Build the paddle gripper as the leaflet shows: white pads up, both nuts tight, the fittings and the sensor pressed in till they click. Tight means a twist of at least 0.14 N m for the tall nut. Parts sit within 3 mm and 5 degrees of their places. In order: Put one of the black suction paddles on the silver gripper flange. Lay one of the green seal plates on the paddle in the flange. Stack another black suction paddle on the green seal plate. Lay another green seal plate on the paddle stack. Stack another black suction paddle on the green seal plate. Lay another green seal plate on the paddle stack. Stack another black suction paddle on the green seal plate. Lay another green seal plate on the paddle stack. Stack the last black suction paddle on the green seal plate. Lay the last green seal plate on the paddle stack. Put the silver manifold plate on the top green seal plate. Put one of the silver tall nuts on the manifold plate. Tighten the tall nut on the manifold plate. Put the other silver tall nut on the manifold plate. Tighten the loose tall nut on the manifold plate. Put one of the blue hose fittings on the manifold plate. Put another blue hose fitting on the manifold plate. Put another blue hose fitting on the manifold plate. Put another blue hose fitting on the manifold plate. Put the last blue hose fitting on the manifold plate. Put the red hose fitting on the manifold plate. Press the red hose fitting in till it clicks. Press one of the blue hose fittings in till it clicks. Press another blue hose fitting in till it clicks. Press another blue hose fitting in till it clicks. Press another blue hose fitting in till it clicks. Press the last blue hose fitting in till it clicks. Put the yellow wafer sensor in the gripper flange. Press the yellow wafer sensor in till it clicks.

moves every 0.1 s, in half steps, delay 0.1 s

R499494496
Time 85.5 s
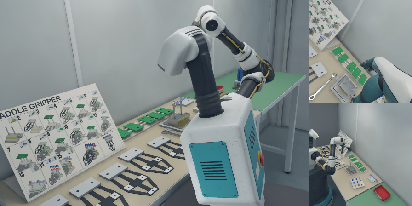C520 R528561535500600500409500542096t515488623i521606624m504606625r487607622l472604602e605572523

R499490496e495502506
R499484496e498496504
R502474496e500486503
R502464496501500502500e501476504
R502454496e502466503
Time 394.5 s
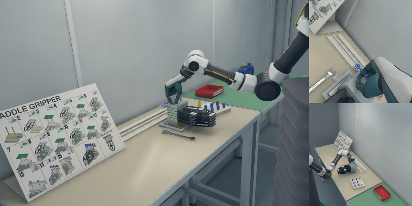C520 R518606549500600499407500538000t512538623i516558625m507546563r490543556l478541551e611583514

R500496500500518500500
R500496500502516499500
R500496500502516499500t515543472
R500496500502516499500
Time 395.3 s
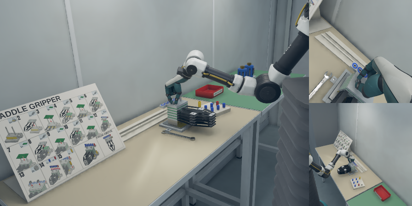C520 R518606549500600499417500555000t515538624i516558625m507546563r490543555l478541551e609584509

hold
hold
R500496497500506500500t509543472
R499496496500512500500
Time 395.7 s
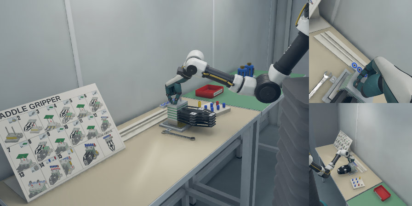C520 R518606550500600500417500555000t522538623i516558625m507546563r490543555l478541551e609584509

R499496496500514500500t503541474
R499496496500516500500
R499496496500516500500
R499496496500516500500
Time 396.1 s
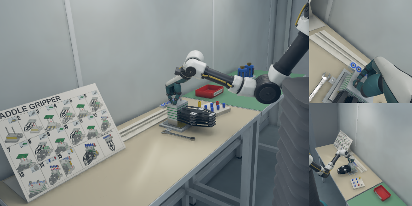C520 R518606549500600500422500563000t523539623i516558625m507546563r490543555l478541551e608584507

R499496496499516498500t502541474i511456470
R499496496499516498500
R498496497500516500500
R499496498500516500500
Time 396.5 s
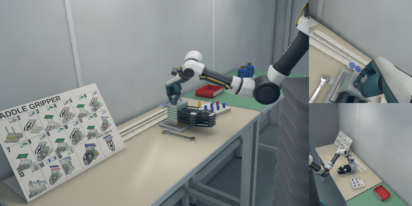C520 R518606549500600500429500571000t521539623i516559625m507546563r490543555l478541551e606584505

R499496498500516500500
R499496498500514500500
R499496498500510500500t503541474i511455469
hold
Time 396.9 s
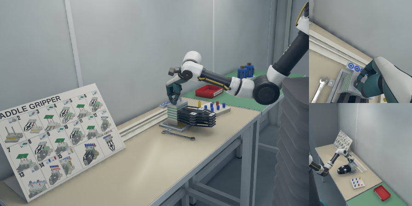C520 R518606549500600500436500577000t520539623i516559625m507546563r490543555l478541551e605584503

hold
R502496499502508499500
R502496499502514499500
R502496499500518500500
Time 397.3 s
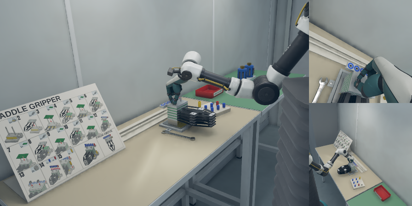C520 R518606549500600500439500579000t519539623i516560625m507546563r490543555l478541551e604583503

R502496499499518498500t504540475i511454468
R503496500499518498500
R503496500500516500500
R503496500500512500500
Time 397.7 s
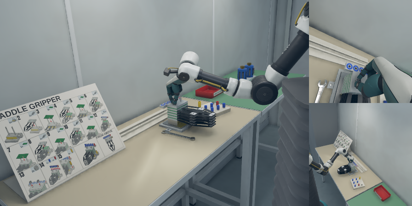C520 R518606549500600500449500586000t517539623i516559625m507546563r490543555l478541551e602583501

hold
hold
R503496500502506499500
R503496500502512499500
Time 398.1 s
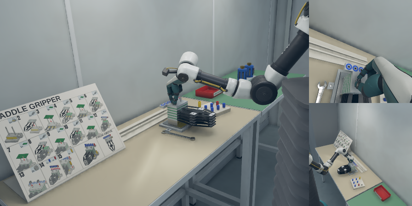C520 R518606549500600500452500588000t516538623i516559625m507546563r490543555l478541551e602582500

R503496500500516500500
R503496500500516500500
R504496499499516498500
R504496499500516497500
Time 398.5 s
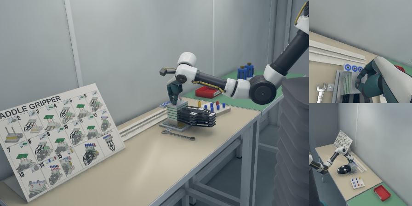C520 R518606549500600500460500592000t515538623i516559625m507546563r490543555l478541551e600582499

R504496499500516500500
R506496501500516500500
hold
hold
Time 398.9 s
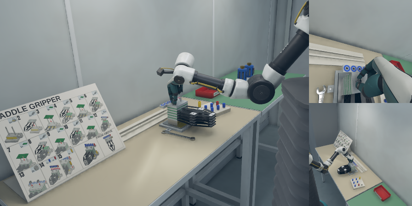C520 R518606549499600500470500595000t513539623i516559625m507546563r490543555l478541551e598581498

R506496501
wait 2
R506496501502506499500
R503496500502512499500t511541475
R503496500500516497500
R504496499499516498500
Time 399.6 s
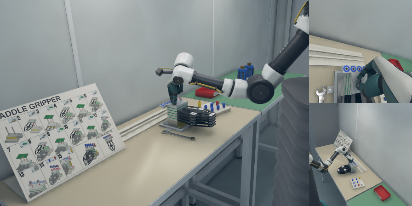C520 R517606549499600500473500596000t513538623i517559625m507546563r490543555l478541551e597580498

R504496499499516498500
R504496499500514500500
R506496501502514499500
R506496501502516499500t514541474i510455469
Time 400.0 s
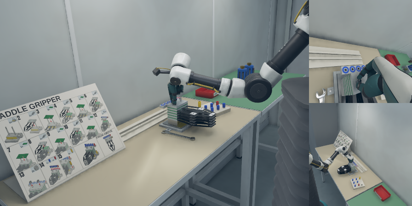C520 R517606549500600500483500599000t511538623i517559625m507546563r490543555l478541551e595579497

R506496501499516498500
R506496501499514498500
R507496500500510500500
hold
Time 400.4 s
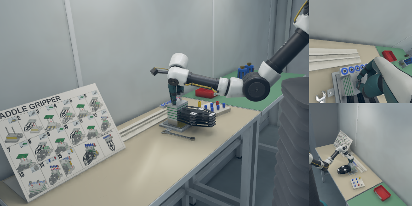C520 R517606549500600500492500600000t511538623i517559625m507546563r490543555l478541551e593577497

Rt515542474
hold
hold
R504496499500506497500
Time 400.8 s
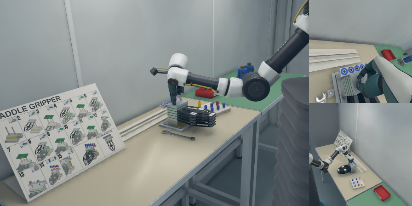C520 R517606549499600500494500600000t512538623i517559625m507546563r490543555l478541551e593577497

R504496499500512497500t515542473
R503496500499514498500
R504496499500514500500
R504496499500514500500
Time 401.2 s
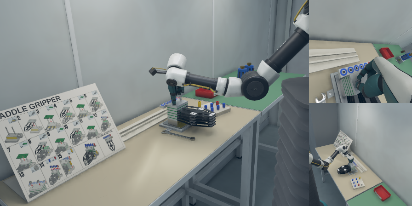C520 R517606549500600500499500600000t514538623i517559625m507546563r490543555l478541551e591576496

R502496499500514500500
R502496499500510500500
Ri511456470
hold
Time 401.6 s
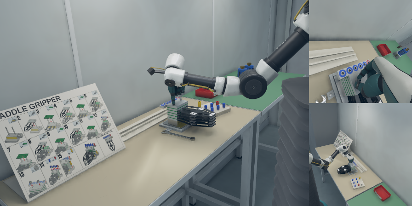C520 R518606549500600500508500600000t516538624i516559625m507546563r490543555l478541551e590575497

hold
R502496499500506500500
R502496499500512500500
R502496499500514500500
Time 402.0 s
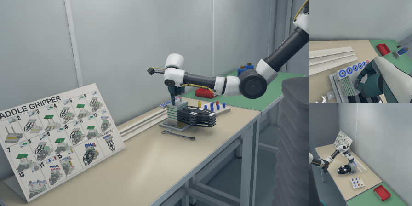C520 R518606549500600500509500600000t517538624i516559625m507546563r490543555l478541551e590574497

R502496499500514500500
R502496499500514500500
R502496499500514500500
R503496498500510500500
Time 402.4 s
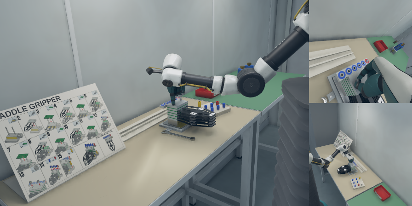C520 R518606549500600500518500598000t517538624i516559625m507546563r490543555l478541551e588573497

hold
hold
R502496499500506500500
R502496499500512500500
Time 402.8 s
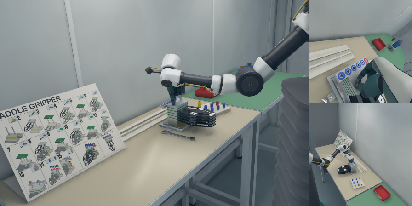C520 R518606549500600500522500598000t517538624i516559625m507546563r490543555l478541551e587572497

R502496499500516500500
R502496499500516500500
R502496499500514500500
R503496498500514500500
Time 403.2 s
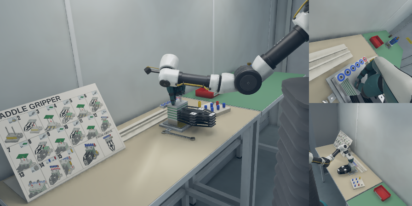C520 R517606549500600500530500596000t516538624i516559625m507546563r490543555l478541551e585570497

hold
hold
hold
R503496498500494500500t505524490i505475489
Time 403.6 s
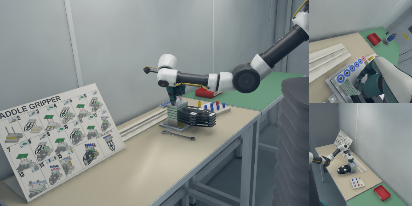C520 R517606549500600500535500594000t517538624i516559625m507546563r490543555l478541551e584569497

R502496499500484500500t499500500i500499500
R502496499500474500500t499498500i500502500
R502496496500468500500t500497500i500504500
R502496496500456500500t499493500i499506500m500500502r500499502l500499501
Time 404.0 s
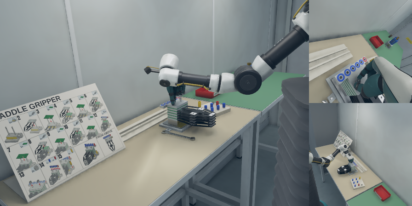C520 R517606549500600500526500597003t517535624i516560625m507546563r490543555l478541551e586571497

R500496497500442500500t498493500i499507500m500498506r500498506l501498505
R502498499500422500500t499495500i500503500m500499504r500499504l500499504
R503498500500402500500t499499500i500499500m500499506r500498504l500499503
R504496499501390502500m499501504r500499505l500499504
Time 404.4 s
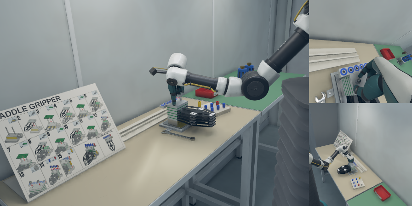C520 R517606549501600499488501599012t515528624i515567625m507544567r490541560l478540554e593577497

R503496498500386503500i500498500
R500496497498386501500m500500502l501500504
R502496499500386500500m500500502r500500502l501500502
R502496499500388500500m500500502
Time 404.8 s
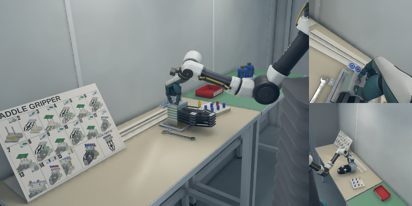C520 R518606549501600500424501565011t515529624i515565625m506544571r490540565l478539558e607584506

R502496499498388501500m500500502
R500496497498386501500
R502496499497386500500
R502496499497388500500
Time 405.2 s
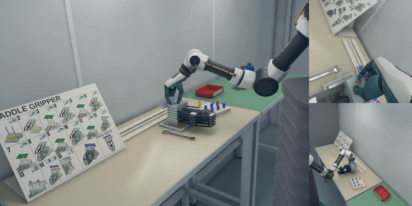C520 R518606549501600501400501495011t515529624i515565625m506544573r490540566l479539560e612580523

R502496499496394501500m500500501
R500494497496430501500
hold
R503496498500494500500
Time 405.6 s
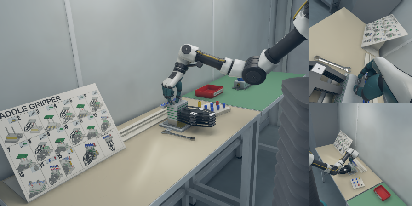C520 R518606549500600500425500434011t515529624i515565625m506544574r490540566l479539560e603569531

hold
hold
hold
R502496499500524500500t500505500i500496500
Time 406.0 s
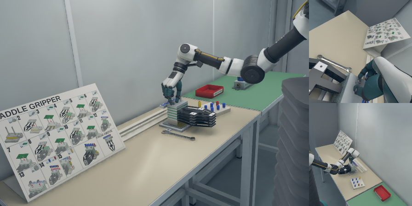C520 R518606549500600500426500432011t515529624i515565625m506544574r490540566l479539560e603569531

R500498497500548500500
R503498498500558500500i500495500
R502496496500554500500t500504500i501495500
R502496499500538500500t500504500i500497500
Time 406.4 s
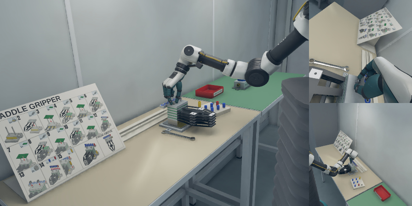C520 R518606549500600500412500452004t515533624i515561625m506544574r490540566l479539560e608573530

R500498497500522500500t500504500i500500499
Rt501508498i502490497
R500498497500504500500t503525489i505472488m500500497r500501498l500501498
R502496499500506500500t506540476i509459475r500500497l500500497
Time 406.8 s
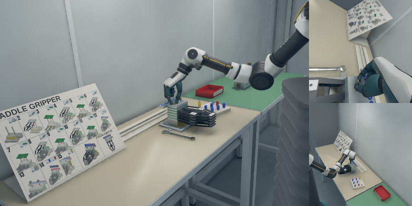C520 R518606549500600500405500469002t515535625i516560625m506544574r490540566l479539560e610576528

R503496498500512500500t507544472i510456470m500500497r500500497l501500497
R503496498503514500500m500500497r500500497l501500497
R500496497503516500500m500500497r500500497
R500496497500516500500i510456469m500500497r500500497l500500498
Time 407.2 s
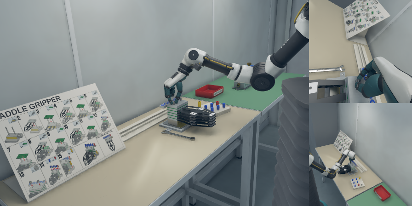C520 R518606549500600500403500476000t514538623i516559625m507544571r490540562l479539556e611577527

R500496497500516500500m500500497r500500497l500500498
R500496500500516500500
R499496498500516500500i510456470m500500497r500501497l500501498
R500496500500516500500
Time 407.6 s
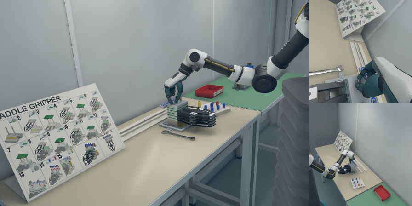C520 R518606549500600500401500486000t513538623i516558625m507544567r491540559l479539554e612578525

R500496500502516499500t510542473m500500497
R500496500502516499500m500500497r499501499l500501499
R500496500502516499500
R500496500500516500500
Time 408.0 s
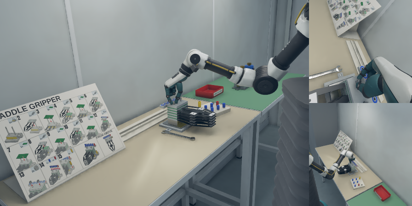C520 R518606549500600499400500497000t512538623i516558625m507544564r490541557l479540552e613580523

R500496500500516500500t513542473m500501500r500502499l500501499
R500496500503516500500
R500496500503516500500
R500496500502516499500
